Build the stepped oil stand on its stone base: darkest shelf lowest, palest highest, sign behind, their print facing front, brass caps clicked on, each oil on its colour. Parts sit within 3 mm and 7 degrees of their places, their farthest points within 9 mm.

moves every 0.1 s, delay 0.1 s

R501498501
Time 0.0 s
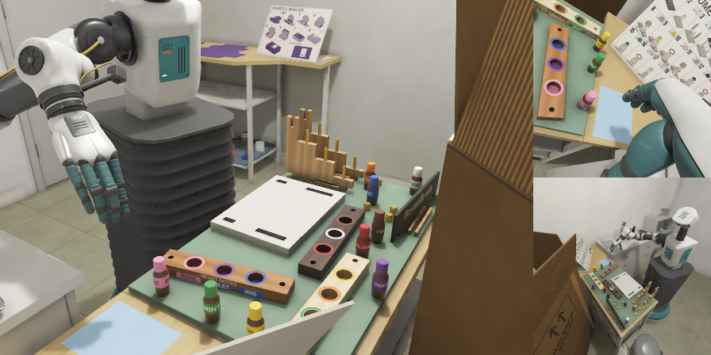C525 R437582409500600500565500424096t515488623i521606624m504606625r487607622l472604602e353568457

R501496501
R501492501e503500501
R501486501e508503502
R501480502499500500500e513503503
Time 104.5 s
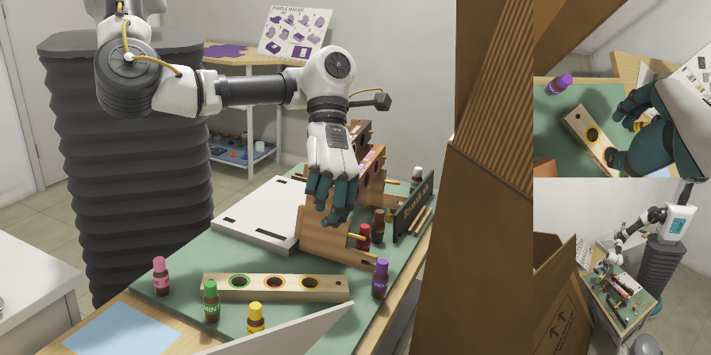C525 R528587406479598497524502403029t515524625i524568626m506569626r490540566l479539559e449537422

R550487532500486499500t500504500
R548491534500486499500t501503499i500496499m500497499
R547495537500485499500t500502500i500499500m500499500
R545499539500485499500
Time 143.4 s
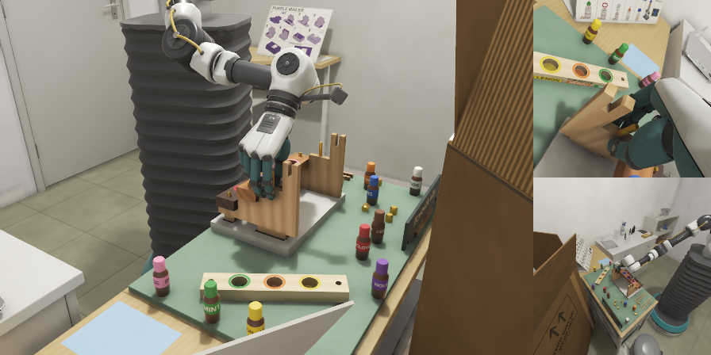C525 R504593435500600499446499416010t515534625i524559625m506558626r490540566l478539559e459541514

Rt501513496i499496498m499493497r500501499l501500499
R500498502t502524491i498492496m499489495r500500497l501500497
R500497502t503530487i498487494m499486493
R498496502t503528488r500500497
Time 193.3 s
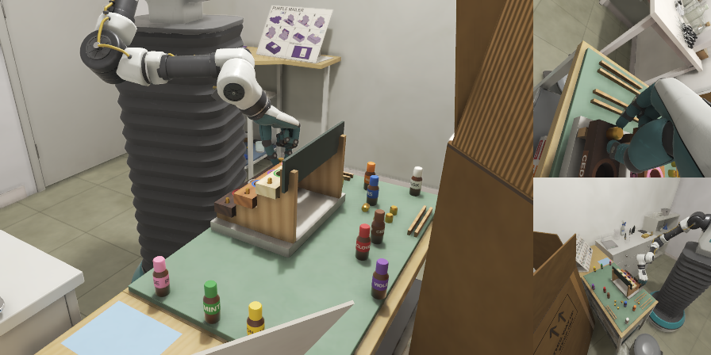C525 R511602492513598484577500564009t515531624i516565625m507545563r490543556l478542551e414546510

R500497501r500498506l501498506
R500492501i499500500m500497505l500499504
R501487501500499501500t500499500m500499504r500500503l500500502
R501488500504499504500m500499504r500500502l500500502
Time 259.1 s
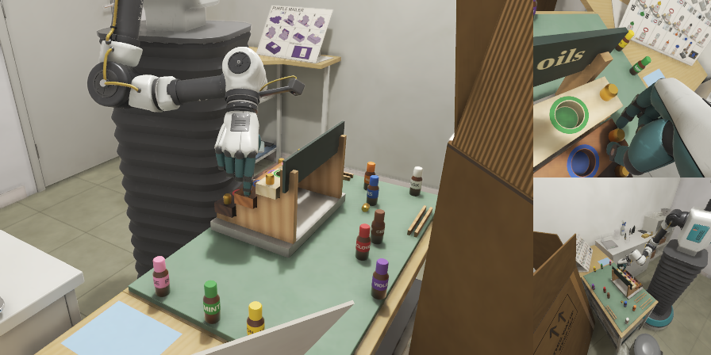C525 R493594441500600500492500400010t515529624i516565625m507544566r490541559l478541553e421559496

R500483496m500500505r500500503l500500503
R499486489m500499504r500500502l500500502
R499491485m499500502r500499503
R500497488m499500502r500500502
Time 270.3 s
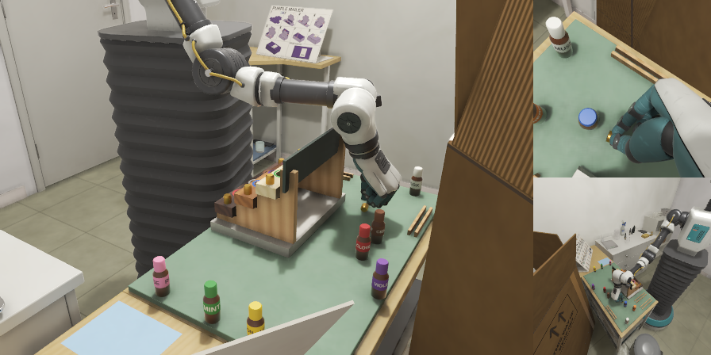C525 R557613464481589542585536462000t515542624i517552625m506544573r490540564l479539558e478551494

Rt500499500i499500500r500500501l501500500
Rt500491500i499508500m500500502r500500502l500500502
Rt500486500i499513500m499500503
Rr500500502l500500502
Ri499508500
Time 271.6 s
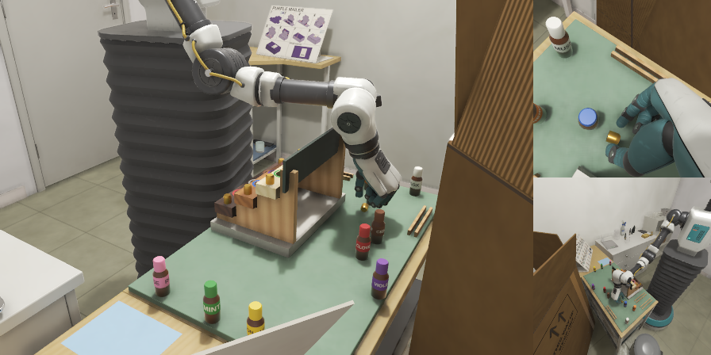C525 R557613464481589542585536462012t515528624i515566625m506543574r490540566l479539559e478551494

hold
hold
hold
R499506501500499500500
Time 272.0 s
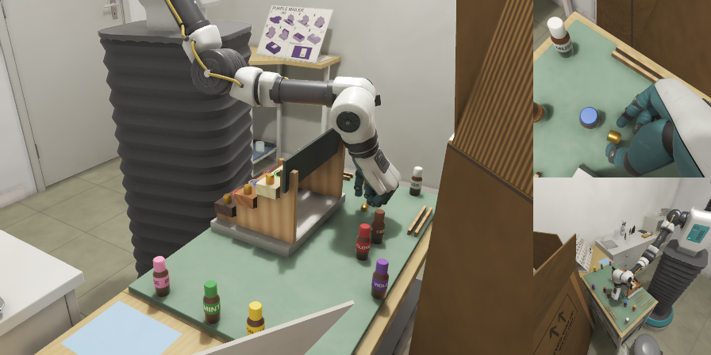C525 R557612464481589542585536462012t515528624i515566625m506543574r490540566l479539559e477551494

R499513501500498500500t500505500i500495500
R499513501
R500507501t500505500i500495500
R500502501t500504500i501495500
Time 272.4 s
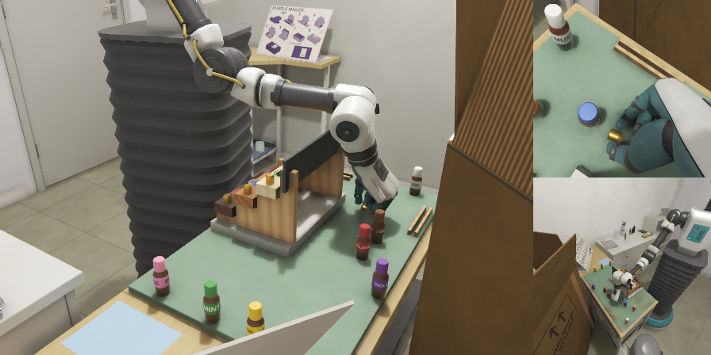C525 R556617464480589542586536464006t515531624i515562626m506543574r490540566l479539559e478550494

R499501502t500504500i501495500
Rt500504500i501495500
Rt500501499i500498499
R500500501499500499500t500505498i500495498m500500498r500500498l500500498
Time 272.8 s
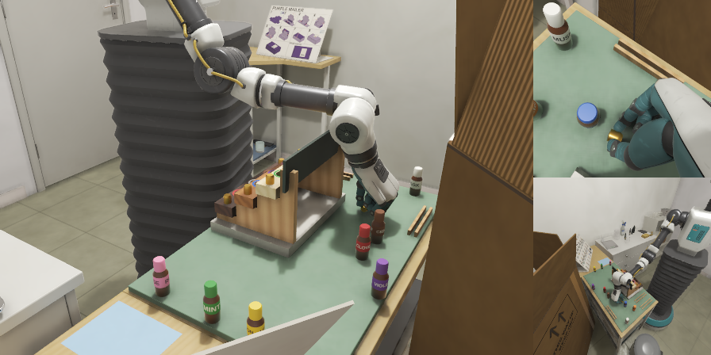C525 R557617464481589542586536464002t515534625i516558626m506543574r490540566l479539559e479550494

R503500500499500498500m501500497r500500497
R507499498498500496500t500507499i500495499l501500497
R512498496497500494500t500507499m500500497r500500497
R516499494496500492500m500500497l501501498
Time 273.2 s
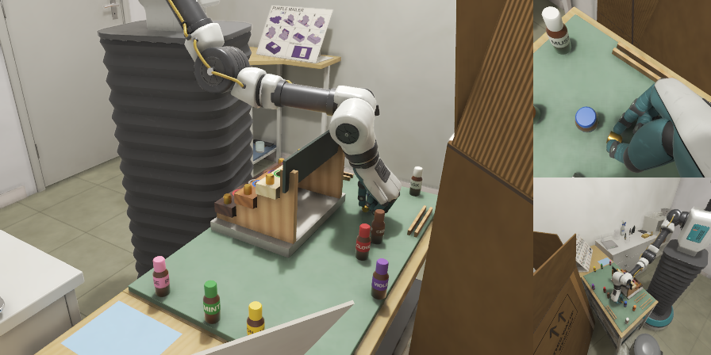C525 R558617463484590540587532463002t516532625i516555625m507543572r490540563l479539557e479550494

R517501494496500491500i500498499m500500497r500501498l500501498
R517503494497500491500m500500497r500501498
R518504494497500491500
R516506495497500492500m500501499r500501499l500500499
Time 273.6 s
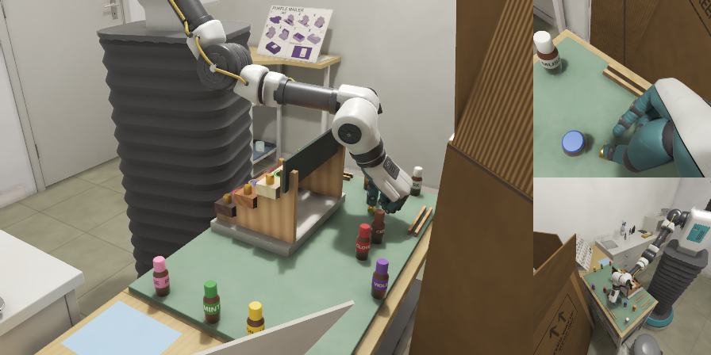C525 R565616460494593536590520462004t517529626i517551624m506543568r490541561l479540555e481548494

R512505497497500493500
R508497498497500495500
hold
Rt500502501i500501502m500499507r500499506l500499505
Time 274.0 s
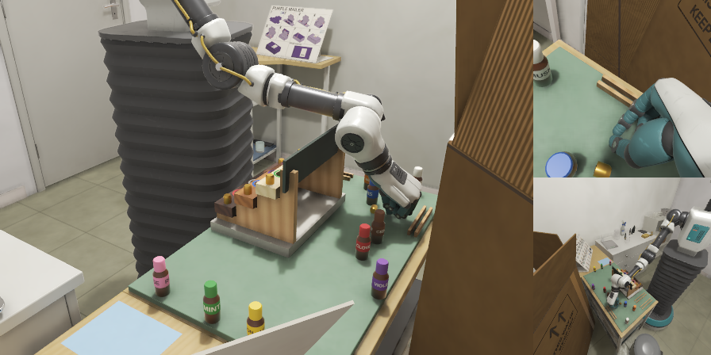C525 R570618458501594533591513462000t516539624i517552624m507544567r490541560l478540554e483547493

hold
Ri500499501
Rt500488500i499512500
Ri498513500l501500501
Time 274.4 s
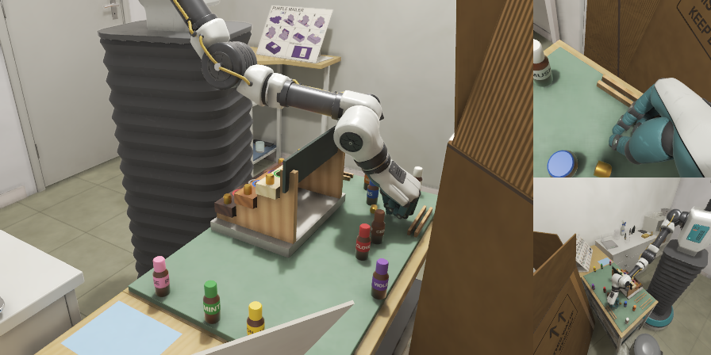C525 R570618458501594533591512462000t515540625i517553626m507543574r490540566l478539559e483547494

Ri499512500
hold
hold
Ri499502500
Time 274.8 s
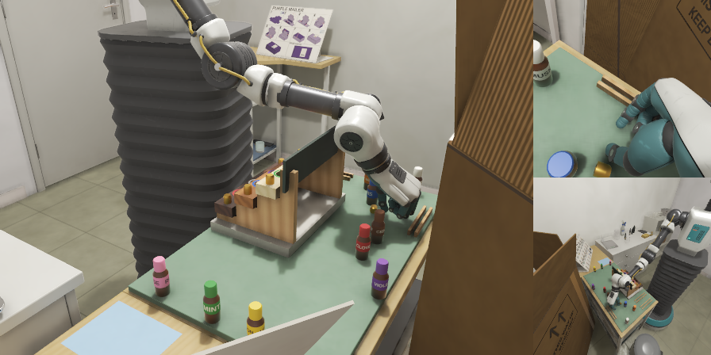C525 R570618458501594533591512462012t515528624i516565626m507543574r490540566l479539560e483547494

hold
hold
Ri499502500
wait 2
R500491501i500503500
R499484501
R498479502501499499500i500501500
R494481503502496499500i500499500
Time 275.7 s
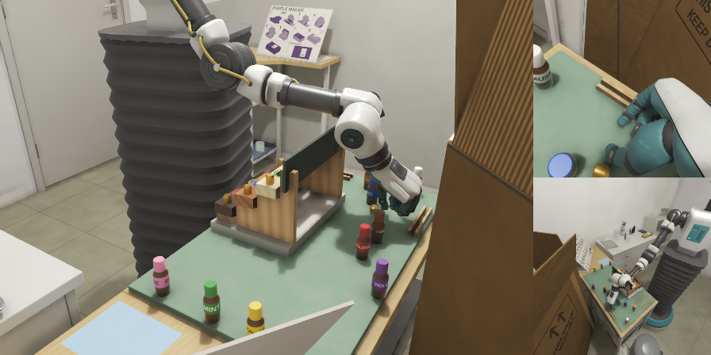C525 R570615458501594533591512461013t515527624i515568625m507543574r490540566l479539560e482548494

R490487505504493498500
R487493506505489498500
R484498507506487498500
R484499507506486498500
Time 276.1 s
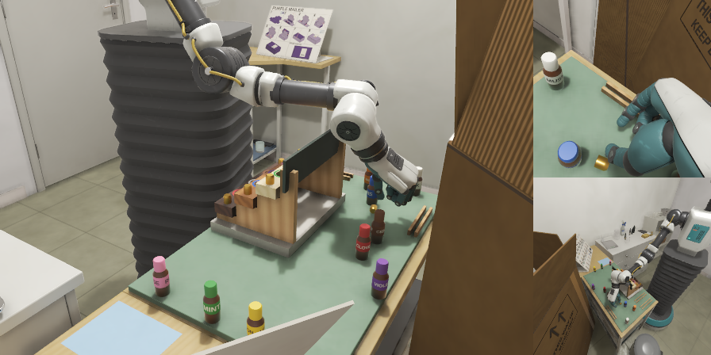C525 R567611460500593537595512470013t515527624i515567625m507543574r490540566l479539560e477550491

R484499507506488498500
R486499506505489498500
R491499504
R496499503502497499500
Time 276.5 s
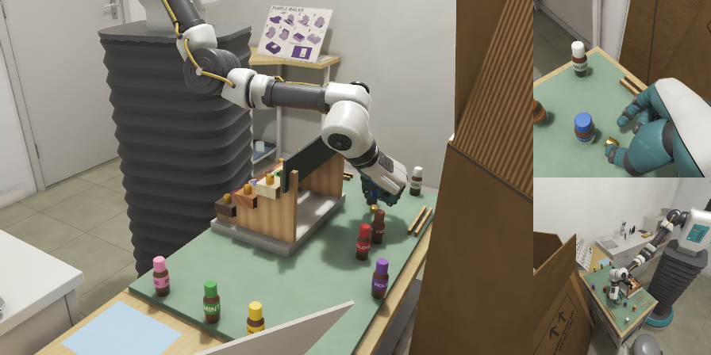C525 R561611462496590543599511487013t515527624i515567625m507543574r490540566l479539560e474550487

hold
R499498501500500500500
hold
hold
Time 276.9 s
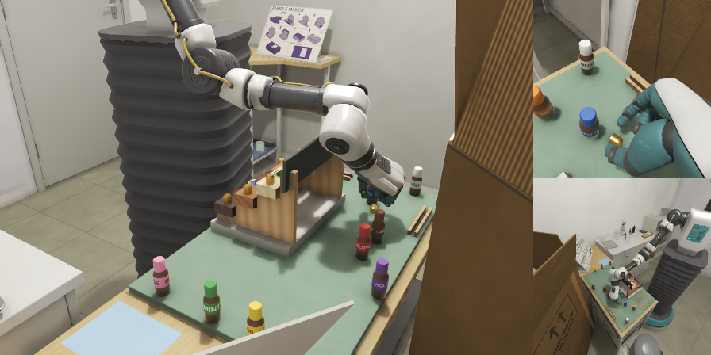C525 R560611463495589545599510490013t515527624i515567625m507543574r490540566l479539560e474549487

R499505501499500500500
R499511501498500500500
R500515501
R500513501t499505500i500495500
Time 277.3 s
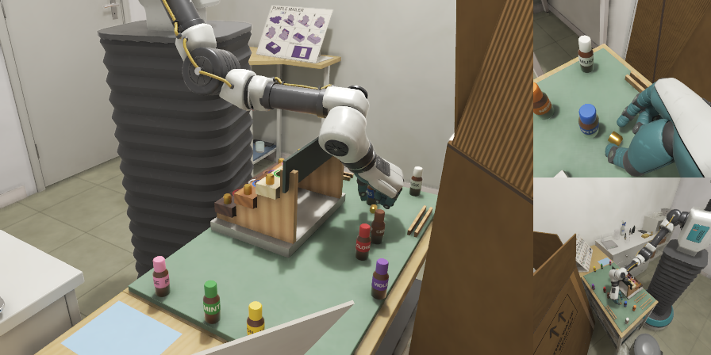C525 R560613463495590544599510490013t515527624i515567625m507543574r490540566l479539560e474549487

R500510501
R499505502t500505500i501495500
R499502502t500505500i500495500
Rt500504500i500495500
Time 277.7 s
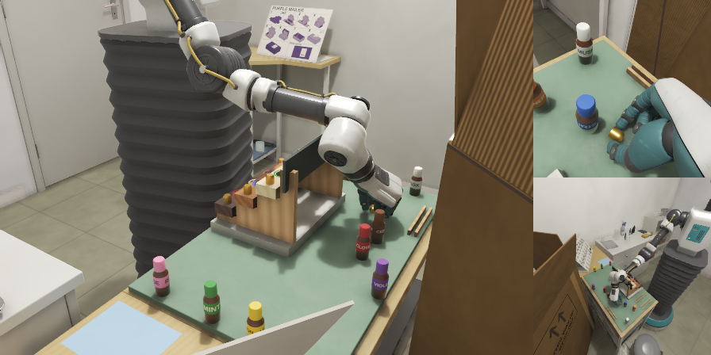C525 R560618463495590543599510490006t515532624i515563625m507543574r490540566l479539560e476548487

R499499501t500499500i500495500
Rt501503499i501496499
Rt501508497i501493497m500500498r500500498l500500498
Rt501513496i502490496m500500497r500500497
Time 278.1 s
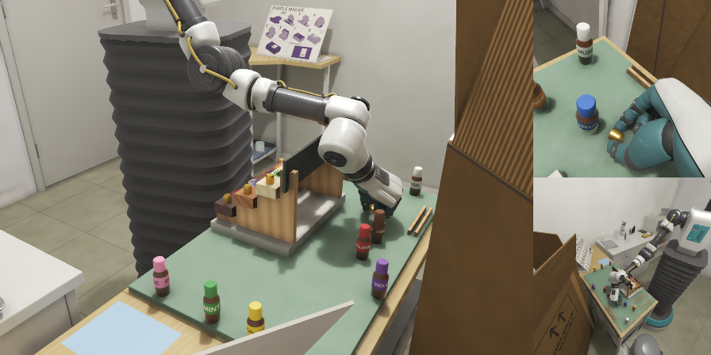C525 R560618463496590543599510490005t515532625i515560626m507543574r490540566l479539560e476548487

Rt500511497i501492497l501500497
Rt500506499i501495499m500500497r500500497l501500497
R499498501t500504499i500496499m500500497r500500497
R499495501t500505499m500500497l500500498
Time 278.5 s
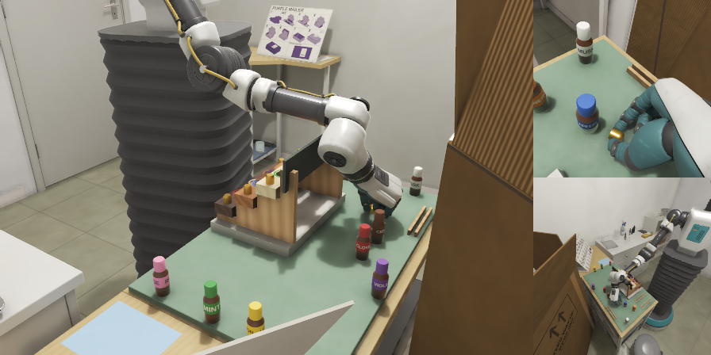C525 R560618463495590543599510490002t515534624i516559625m507544571r490540563l479539557e476548487

R499490501t500504499m500500497r500501498l500501498
R500481501m500500497
R500476502t501505499i501496499l500501499
R500481502i500497499r499501499
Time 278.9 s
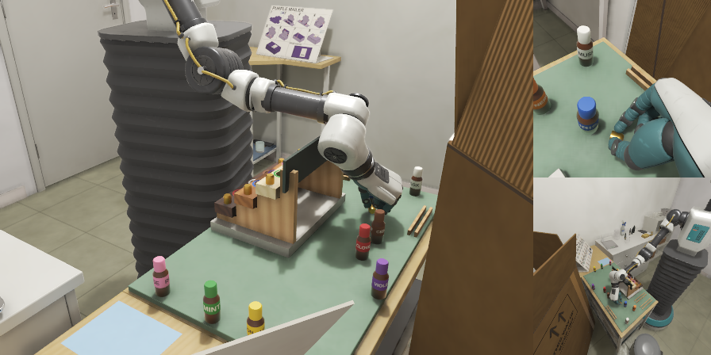C525 R560615463495590543599510490000t515537624i516556625m507544568r491541560l479540554e475549487

R499491502t500504499i500497499
Rt500501501i500500501m499500508r500499506l500499506
hold
Rt500501501i500500501l500499505
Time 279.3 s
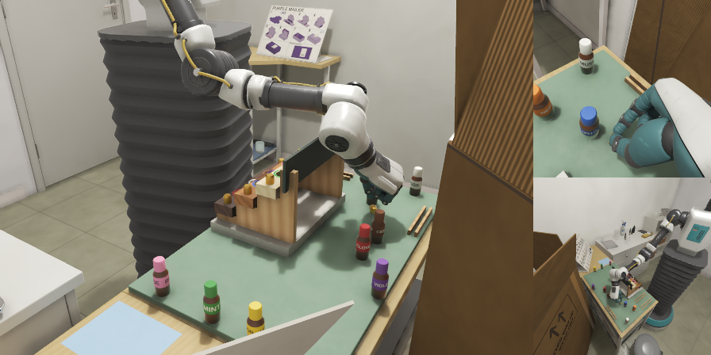C525 R560611463495590543599510490000t516540623i516554624m507543568r490541560l479540555e473550487

Rt500503501i500497501
Rt499494500i499504500
Rt500486500i499512500
hold
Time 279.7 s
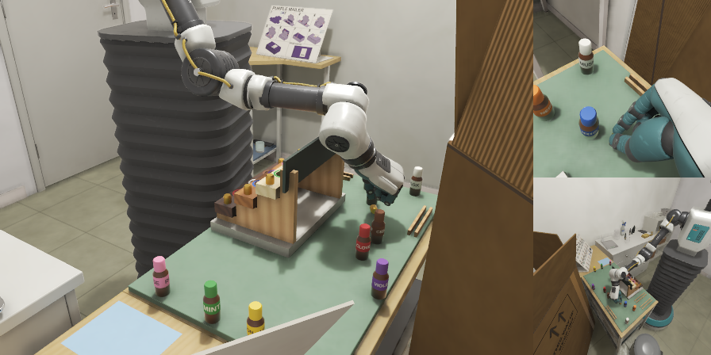C525 R560611463495590543599510490000t515540625i516554626m506544574r490540566l478539560e473550487

Rt500491500
hold
hold
hold
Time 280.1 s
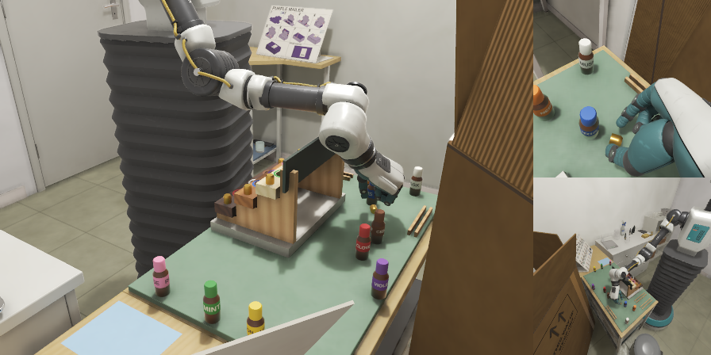C525 R560611463495590543599510490013t515527625i516566626m506544575r490540566l478539560e473550487

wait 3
R499498500 B500500501
R497498497500501500500 B500500504
R493498494500502500500 B500500507
R490498491500503500500 B500500511
R487498489500503500500 B500500515
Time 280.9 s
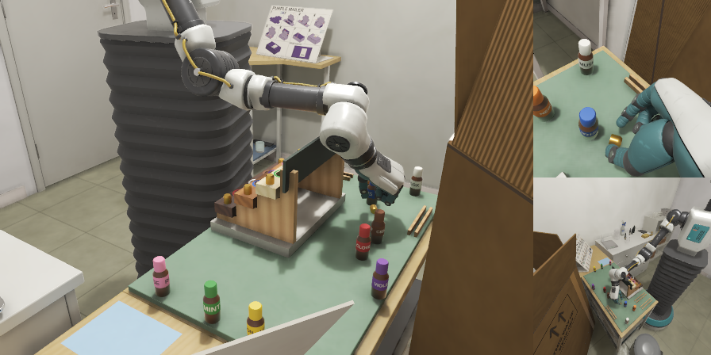C525 R560611463495590543599510490013t515527625i516566626m506544575r490540566l478539560e473550487

R486498487500504500500 B500500518
R484499485500504500500 B500500520
R483498484500504500500 B500500522
R481498483500505500500 B500500523
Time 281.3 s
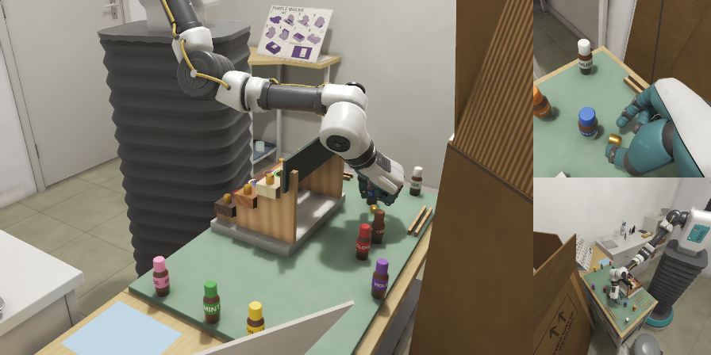C525 R560611463495590543599510489013t515527625i516566626m506544575r490540566l478539560e471551485

R482498483500505500500 B500500522
R482499484500505500500 B500500521
R484498486500504500500 B500500520
R486498487500503500500 B500500517
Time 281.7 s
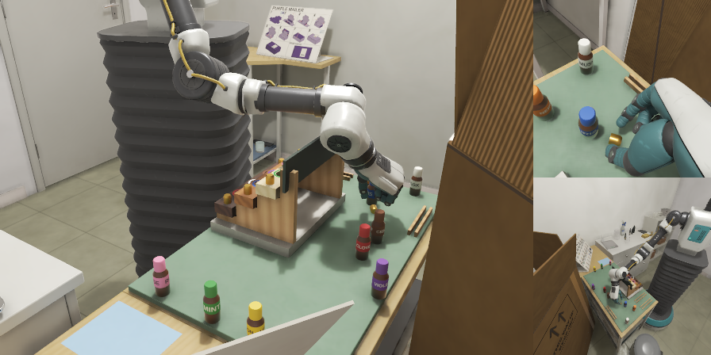C525 R560611463495590543599510489013t515527625i516566626m506544575r490540566l478539560e469552481

R489498489500503500500 B500500514
R491499492 B500500511
R494498496499502500500 B500500507
R497498499
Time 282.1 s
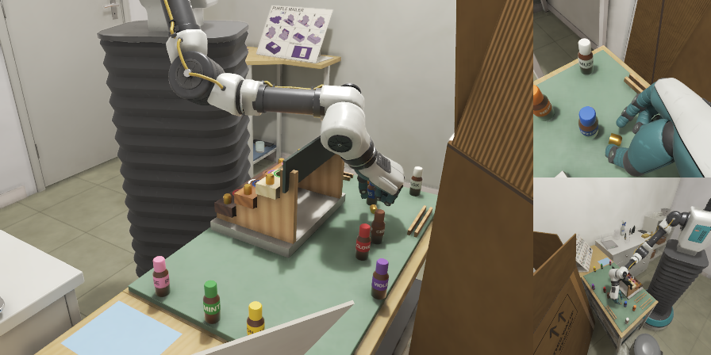C525 R560611463495590543599510490013t515527625i516566626m506544575r490540566l478539560e468551479

R498498501500500500500
hold
hold
hold
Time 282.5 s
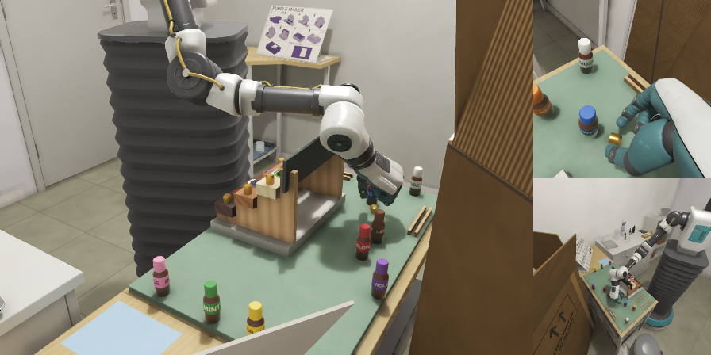C525 R559611462495590543599510490013t515527625i516566626m506544575r490540566l478539560e467551478

R500500501501494497500
R501502500503488494500
R502503499504485493500
R503502499504485493500
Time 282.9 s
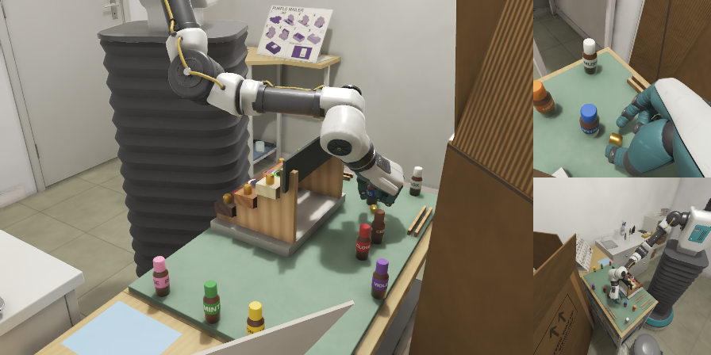C525 R560611463495590544600507497013t515527625i516566626m506544575r490540566l478539560e469550477

R502500500502490495500
hold
R499498502
hold
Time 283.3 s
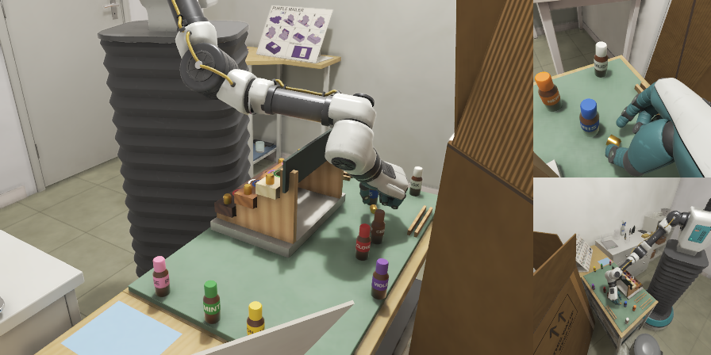C525 R561612462495588547599500511013t515527625i516566626m506544575r490540566l478539560e474547475

hold
hold
R500506501
R500513502
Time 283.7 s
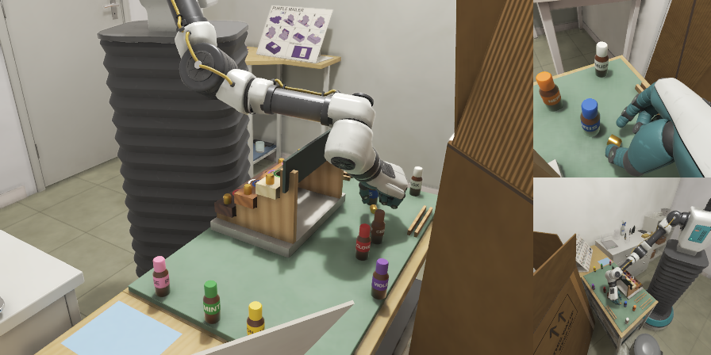C525 R560612462495588546599500511013t515527625i516566626m506544575r490540566l478539560e474547475

R500515502
R499512501
R499507501
hold
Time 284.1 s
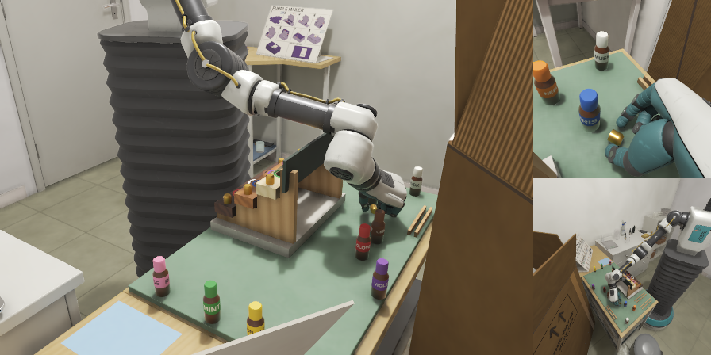C525 R561618462495588547599500511013t515527625i516566626m506544575r490540566l478539560e478546477

R499502502
hold
Rt499507500i500494500
Rt499507500i500495500
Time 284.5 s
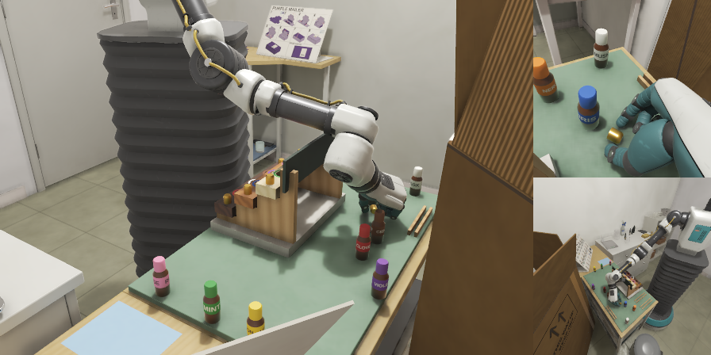C525 R561618462495588546599500511013t516527625i516566626m506544575r490540566l478539560e479546477

Ri500494500
Rt498509499i500493500
Rt498509499i500494500
Rt498509499i501493500
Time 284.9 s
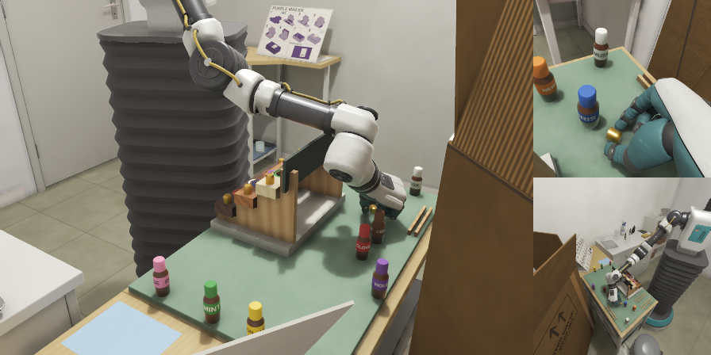C525 R560618462494588546599500511008t517529626i516560626m506544575r490540566l478539560e479546477

Rt498511499
Rt499510497i501494498m500500499
Rt499514496i501490496m500500497r500500498l500500498
Rt499518494i502487495r500500497l501500497
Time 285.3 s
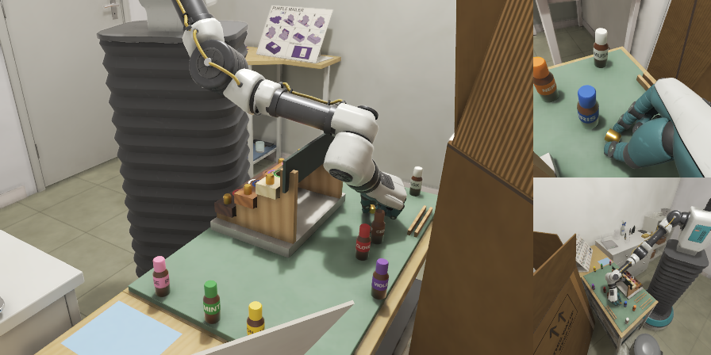C525 R561618462494588546599501511006t517529627i516556627m506544574r490540566l478539560e479546477

Ri502489495m500500497
Rt499519495i502488496m500500497r500500497l501501497
R500502504m500500497r500500497
Rm501500497l500500498
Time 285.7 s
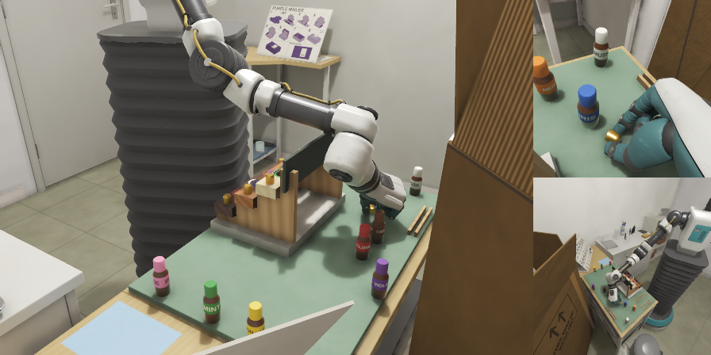C525 R560618462494588546599501511005t517529626i516555625m506544571r490540563l479539557e479546477

Rm501500497r500500497l500500498
hold
Rm500500497r500501497l500501498
hold
R500500504m500500497l500501498
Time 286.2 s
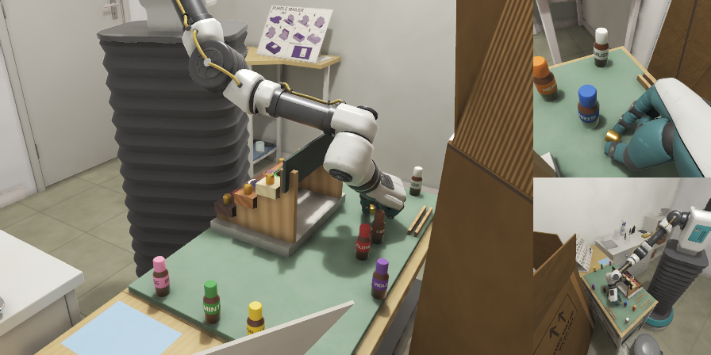C525 R560618462494589546599501511005t517529626i516555626m507544567r491540559l479540553e479546477

R500498504r499501499
R500496503
R500493502t501518494m500501499r499501499l500501499
R499486501t502513496i502490496r500501499
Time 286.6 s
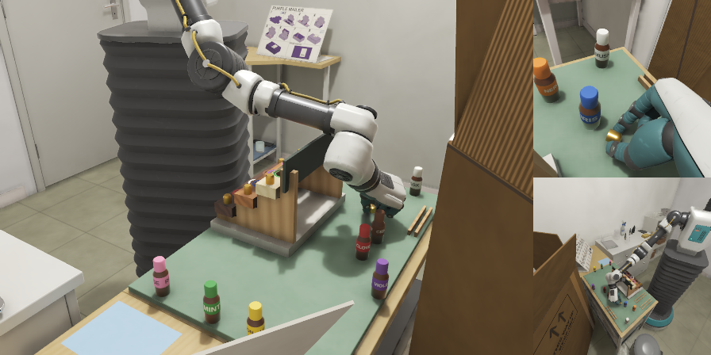C525 R561618462494588546599500511004t515531626i516556626m507544564r490542557l478541552e478546477

R499482501t502509497i501492497r500501500
R499485501t502508498m500500502r500500501l501499501
Rm500499503r500500502l501499502
hold
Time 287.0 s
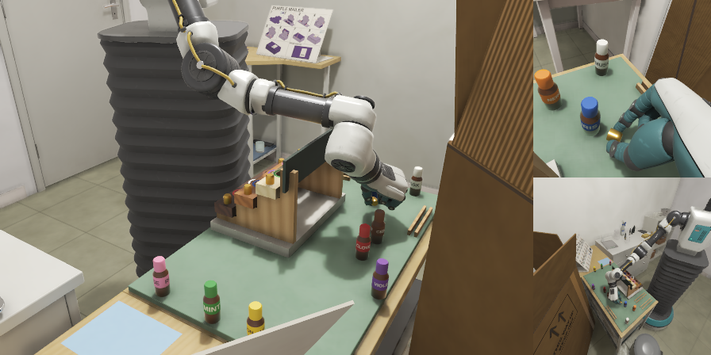C525 R561613462495588546599500511004t516532625i516557626m507545563r490542557l478542551e475547476

hold
R500486501
R498473500
R493462495497500499500
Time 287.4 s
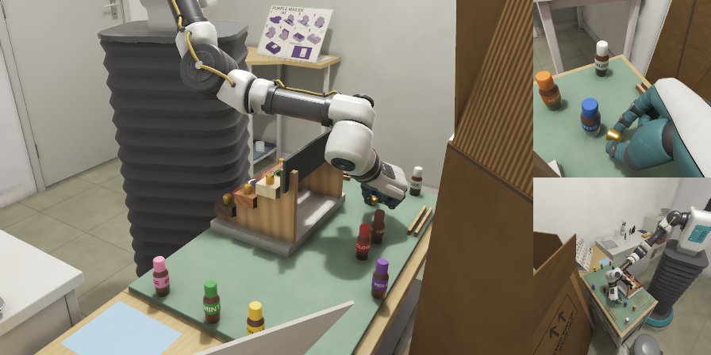C525 R561612462495588547599500511004t516532625i516557626m507544566r490542558l479541553e474547475

R485461489494501499500
R474471477490502499500t501510498i501490497r500499501l500499501
R464484466488503499500t502511498i502489497
R460495458486503499500t502512497i502488496m500500499r500500499l500500499
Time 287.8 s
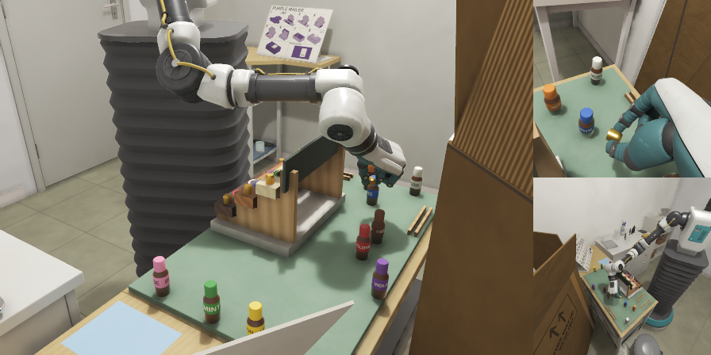C525 R556599457496592540600500510004t516532625i516557626m507544566r490542559l479541553e462546468

R462497455484502499500t501509498i501491497r500501499l500501499
R468499453483502499500m499500500
R473500451481503499500r500500501l501500501
R477501450480504499500m500500501
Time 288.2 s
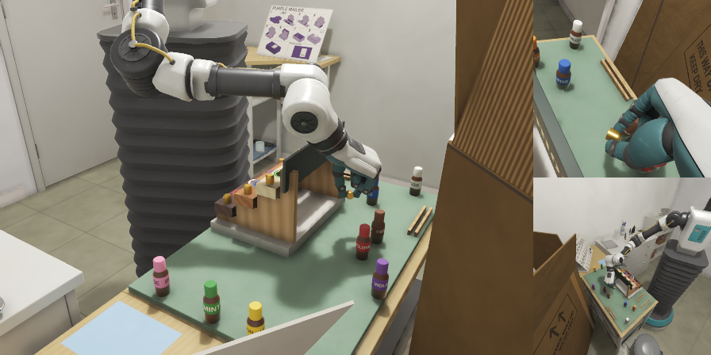C525 R541598439498598520600500506004t517532626i516557626m507544565r490542558l478541553e445537458

R479501449479504499500i502490497
R479500449478504499500i501491497
R478500452479504500500i502490497
R477500459479504500500
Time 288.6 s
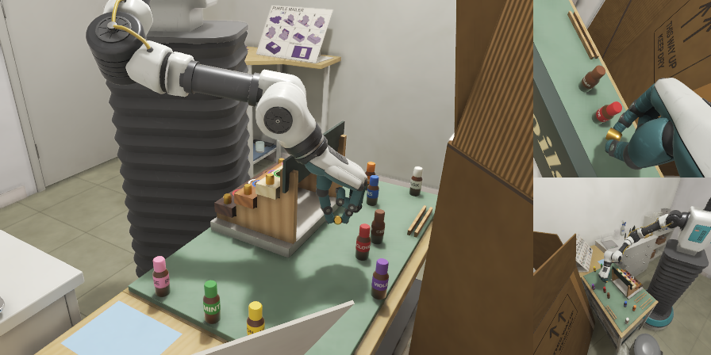C525 R532599418500600493600500501004t517532626i516557626m507544566r490542559l479541554e438531453

R476499466479504500500i501491497
R476499475478504500500i501490497
R476498483478504501500t501510497i502489496r500500499
R475499490479503501500t501512496i502488496m500500499l500500499
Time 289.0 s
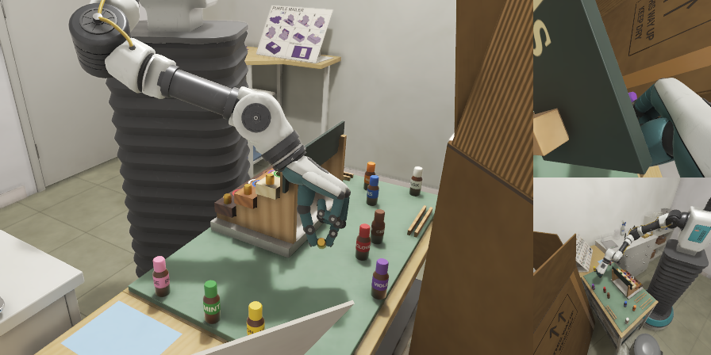C525 R523599402499594465600500496004t517532626i516557626m507544566r490542559l479541554e431528452

R473500494479503502500t501513496i502487495m500501498r500501498l500501498
R467503498480503502500t501514496i502486495
R461504502481504502500t501515496m500501498r499501498
R454507508484503501500m500500498l500500499
